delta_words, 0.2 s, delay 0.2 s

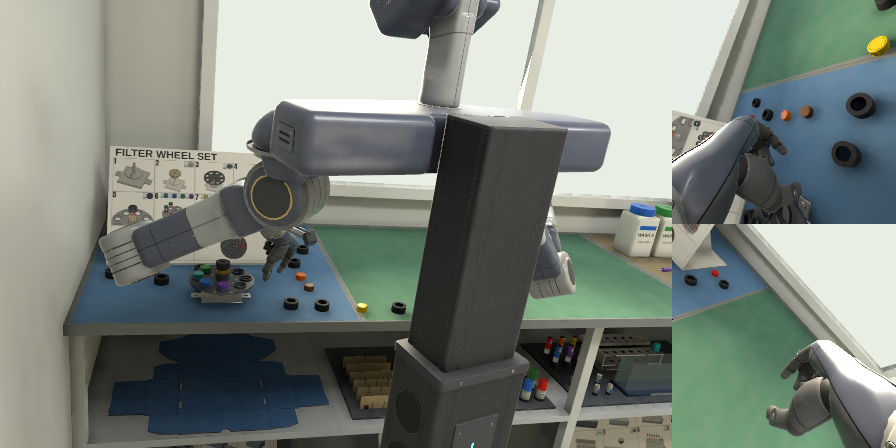R 374 396 1375, 0 100 0, -47 0 88, 25, tips 15 19 124, 15 75 125, 6 44 74, -10 40 66, -21 39 59. L -81 547 1240, -25 96 12, -46 -1 -89, 26, tips 15 -18 124, 15 -75 125, 6 -43 74, -10 -41 64, -22 -40 58. Base. Camera 613, 4 32 95, 99 -11 0

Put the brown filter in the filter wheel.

R right 0 close 1t500500500i500500500m500500500l500500500 L right 72 down 19 away 52 tipnear 5 cw 9 tipright 9 open 1t500500500m500500500r500501502l500500501 B500500500
